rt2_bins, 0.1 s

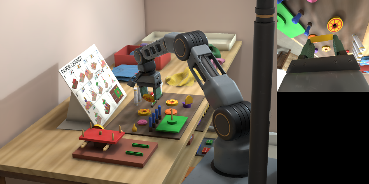R 533 -309 107, -6 -10 -99, 99 -10 -5, 55. Base. Camera -351 1333 815, 47 -81 -35, -87 -48 -5

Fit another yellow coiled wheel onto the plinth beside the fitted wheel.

0 128 147 128 141 127 133 118 128 128 128
